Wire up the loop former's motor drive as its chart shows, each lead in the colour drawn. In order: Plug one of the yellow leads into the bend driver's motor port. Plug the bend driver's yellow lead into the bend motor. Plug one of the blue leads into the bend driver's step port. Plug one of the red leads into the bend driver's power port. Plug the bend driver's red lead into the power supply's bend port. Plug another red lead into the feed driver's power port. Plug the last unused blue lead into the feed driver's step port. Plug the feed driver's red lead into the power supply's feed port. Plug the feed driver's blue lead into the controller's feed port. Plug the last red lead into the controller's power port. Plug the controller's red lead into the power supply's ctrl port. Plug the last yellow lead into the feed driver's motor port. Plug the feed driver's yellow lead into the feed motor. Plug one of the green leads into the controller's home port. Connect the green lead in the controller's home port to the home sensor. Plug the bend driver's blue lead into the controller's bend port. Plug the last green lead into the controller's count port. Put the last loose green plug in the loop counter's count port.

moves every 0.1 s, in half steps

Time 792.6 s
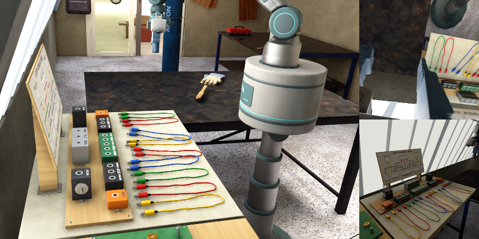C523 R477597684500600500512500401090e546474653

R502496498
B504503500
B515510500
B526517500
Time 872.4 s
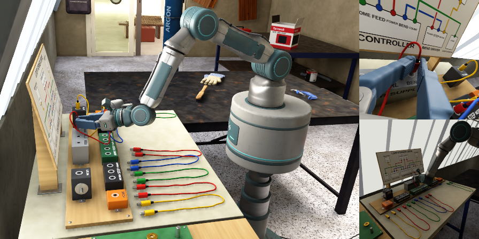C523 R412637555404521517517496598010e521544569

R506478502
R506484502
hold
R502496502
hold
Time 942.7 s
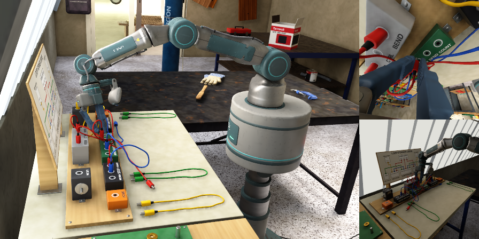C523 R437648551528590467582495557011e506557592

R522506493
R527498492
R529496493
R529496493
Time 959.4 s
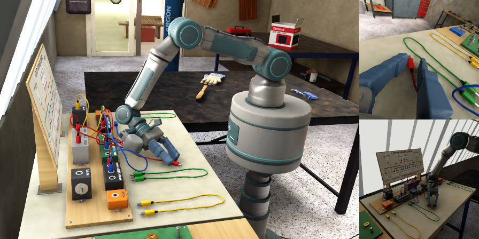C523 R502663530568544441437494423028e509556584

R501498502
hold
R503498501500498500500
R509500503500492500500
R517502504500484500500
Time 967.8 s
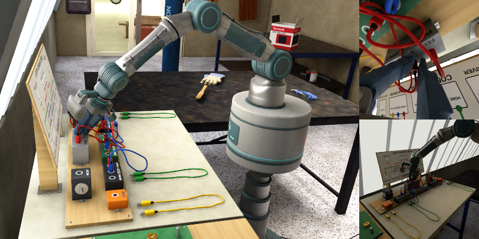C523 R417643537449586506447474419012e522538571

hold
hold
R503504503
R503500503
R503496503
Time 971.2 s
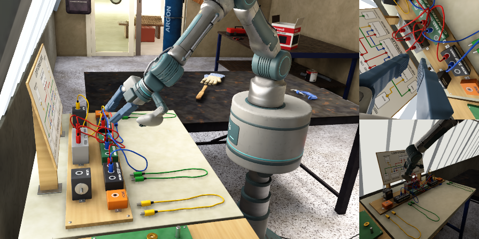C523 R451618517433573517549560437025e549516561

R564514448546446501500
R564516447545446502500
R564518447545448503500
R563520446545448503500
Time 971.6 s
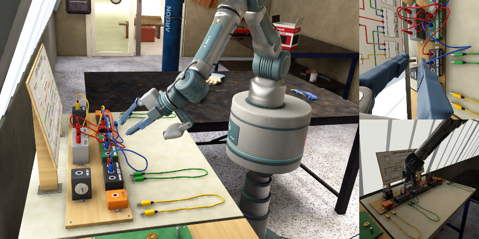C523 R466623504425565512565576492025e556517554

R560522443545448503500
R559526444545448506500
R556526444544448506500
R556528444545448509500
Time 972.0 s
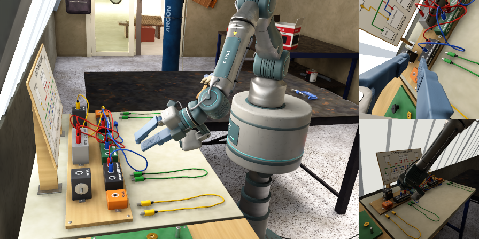C523 R478629491420559503555572543025e562521546

R553530444547448510500
R549534444547450511500
R542536449544450513500
R538536450545450514500
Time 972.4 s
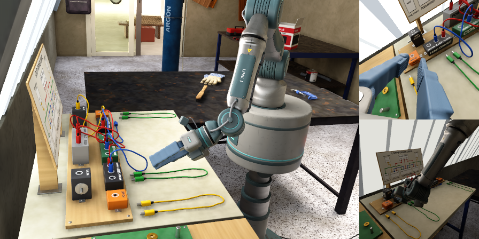C523 R487636480416553493529556578025e567527538

R532538454547450517500
R525540457546452519500
R512542463545456519500
R503544469543458520500
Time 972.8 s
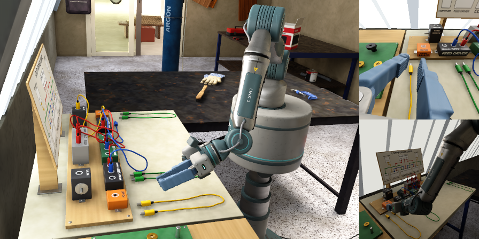C523 R492645470414547481492525597025e569536531

R497542478535466518500
R492538485526476513500
R493526490515484509500
R494514497507492505500
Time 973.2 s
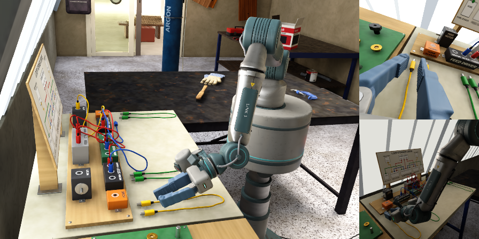C523 R490655465414542473470501595025e566545528

hold
R501498503500498500500
hold
hold
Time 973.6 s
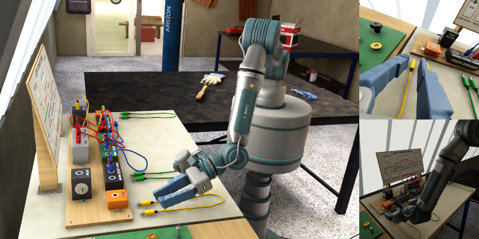C523 R490655465414542472469500595025e566546528

hold
hold
R501494503
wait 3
R496506501
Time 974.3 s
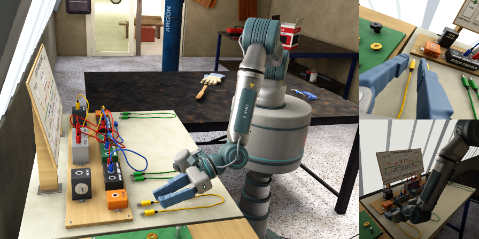C523 R490655465414542472469500595025e566546528

R490518499
R486524497500502500500
R484524497
R487520496
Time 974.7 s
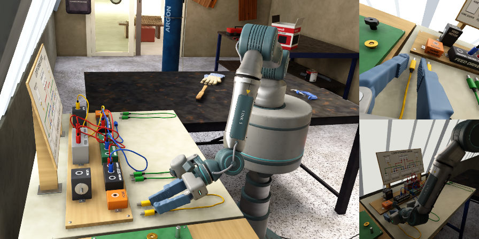C523 R487660464413542473470500595025e563551526

R489516494
R494510494
R497506495
R499502497
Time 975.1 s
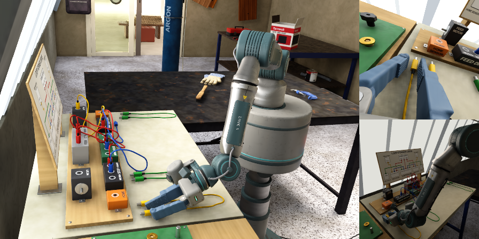C523 R485663462413542473470500596025e562555525

R500500500500498500476
hold
hold
hold
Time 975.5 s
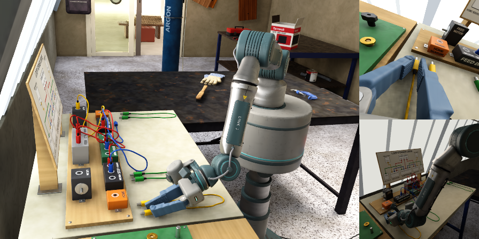C523 R485663462414542472470500595012e562555525

hold
hold
R499494502
R499486502498502499500
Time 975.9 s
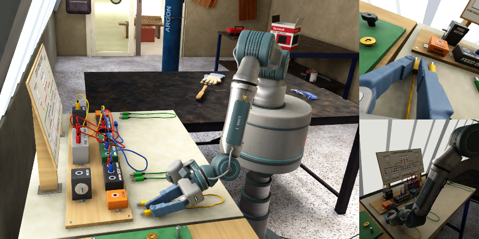C523 R485663462414542472470500595012e562555525

R501470503492506497500
R503458505485512495500
R500454508473522491500
R499456510464530486500
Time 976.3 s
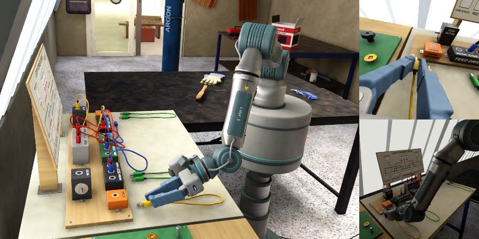C523 R484655463413543477482517597012e563549527

R498462510456536483500
R497464513451542483500
R495468518448544482500
R493468522449544482500
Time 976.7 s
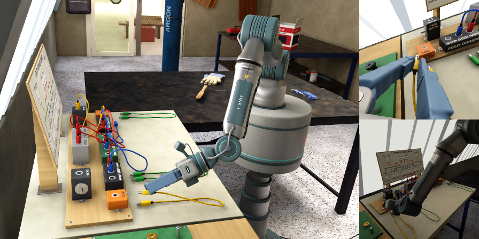C523 R483648466413548486516552584011e564544529

R492472524451546483500
R491472524450546485500
R490474527449546486500
R490476529451546486500
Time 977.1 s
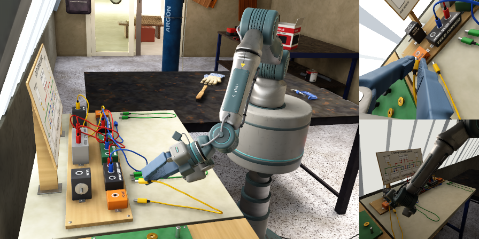C523 R481643471416554496546575548011e564539532

R488478530452548486500
R490482528452548486500
R489482528453550489500
R487484529453550489500
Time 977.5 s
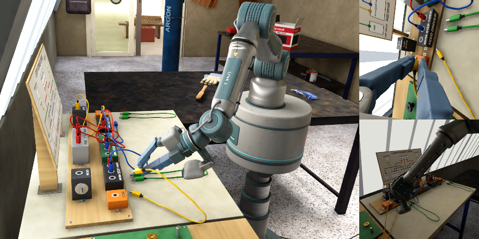C523 R479640476421562504562579504011e562535535

R486488528454550490500
R487488527455550490500
R487490527455552490500
R487492527455552491500
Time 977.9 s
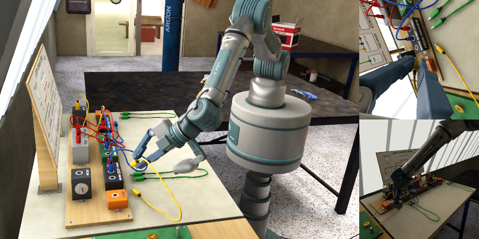C523 R475638482430571510557564448012e559532539

R487496525457554492500
R485496522458554492500
R485498519458554492500
R486500520459554493500
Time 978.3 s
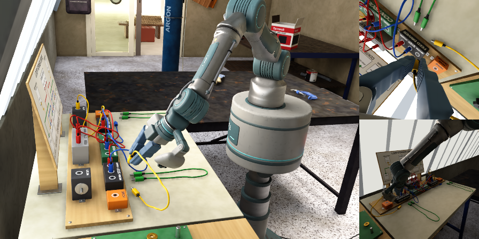C523 R471638487440579513531538413012e554532542

R486504515459556494500
R486506513460556494500
R486510510460554492500
R484512507463554493500
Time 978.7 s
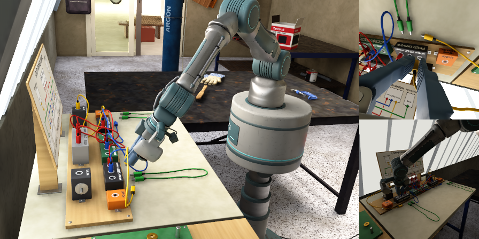C523 R468641489450586512491508401012e550533544

R478514501468548493500
R472516499473540493500
R466516495481528496500
R464514493489514499500
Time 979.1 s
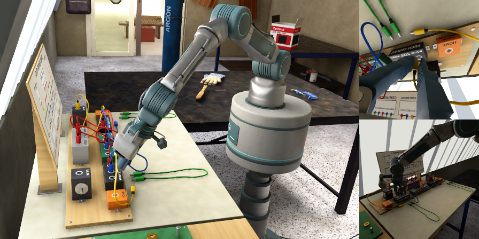C523 R461645488457590509465493407012e544539545

R474508493496506500500
R484502498
R494498501
R499496503
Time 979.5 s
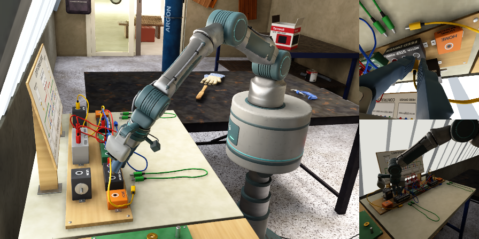C523 R457646487457590509463492407012e541543544

hold
hold
hold
hold
R501498502
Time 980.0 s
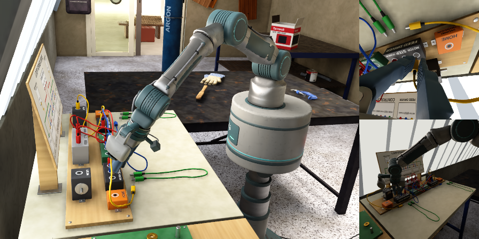C523 R457646487457590509463492407012e541543544

R503506501499500503500
R503512503497500503500
R502512504
R495508504
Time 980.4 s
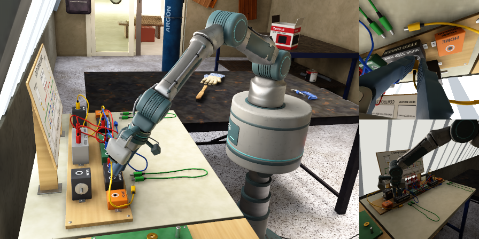C523 R457649487455589508464490407012e541544544

R493504505
R497502503
R501504502
R503508503
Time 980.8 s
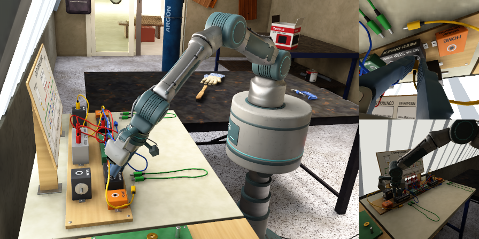C523 R456650487455589508464490407012e540545544

hold
hold
hold
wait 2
R502508504
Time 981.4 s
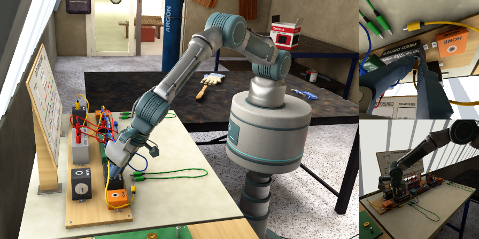C523 R456651487455589508464490407012e540545544

R503512503
R503514503
R503514503
R502516504
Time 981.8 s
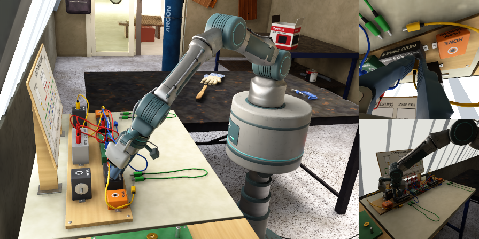C523 R456652487455589508464490407012e540546543

R502516504
R502516504
hold
R503502503
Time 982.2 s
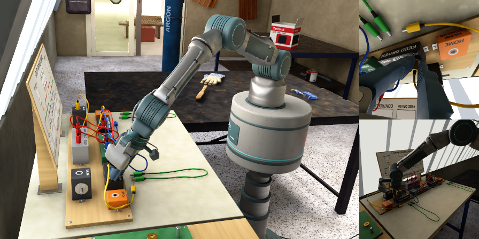C523 R456653487455589508464490407012e540547543

R503498503
R503496503
R503494503
hold
hold
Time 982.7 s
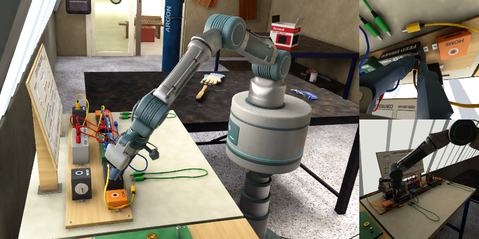C523 R456653487455589508464490407012e540546543

R503496503500500500510
R503498503500500500508
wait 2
R502498504
hold
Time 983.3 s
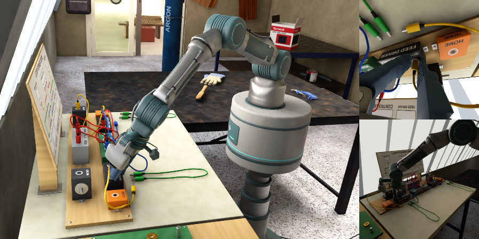C523 R456653487455589508464490407020e540546543

R503494501
R504488498
R509472496
R514458498
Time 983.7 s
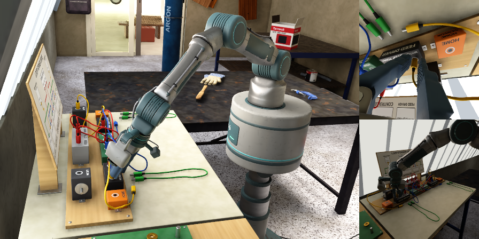C523 R457649486455589508464490407020e541545543

R520450500
R522448499
R521448497
R519452498
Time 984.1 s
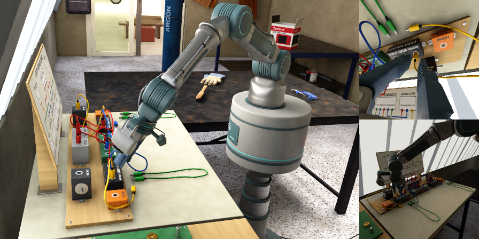C523 R462639485455589508464490407020e545538545

R515460500
R512472501
R507486501
hold
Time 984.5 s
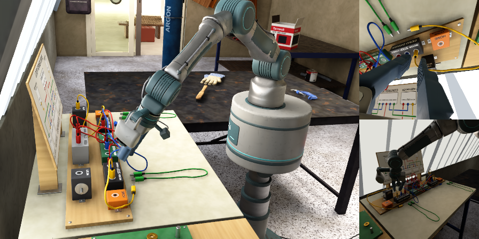C523 R463634485455589508464490407020e547534546

hold
hold
R507494506498504501503
R514490507495512502500
R527486507490524502500
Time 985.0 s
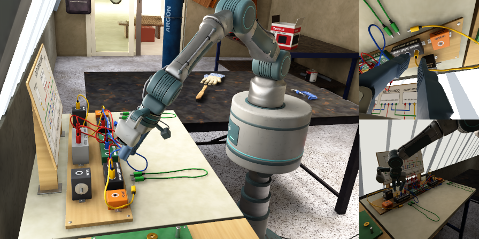C523 R465634485455589508460488409023e547533546

R539490507485536501500
R545504506482548501500
R546520506481556501500
R538540503480558502500
